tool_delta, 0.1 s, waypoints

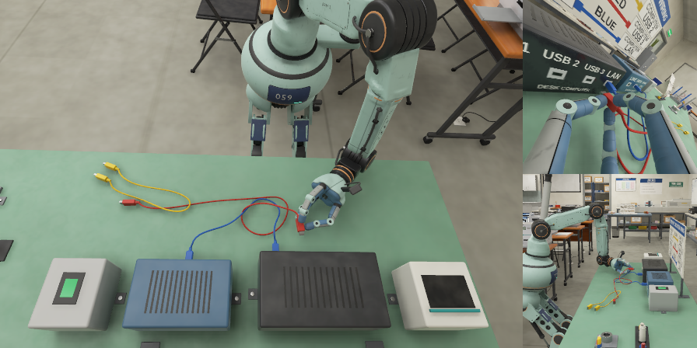R 141 651 270, -65 8 -76, -76 -9 64, 12, tips 0 -13 145, 13 6 145, -12 6 145. Base. Camera 713, 5 85 53, 100 -6 0

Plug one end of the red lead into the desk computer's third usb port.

R491475529490499501497t500499500i497500499m503500499 B500500500
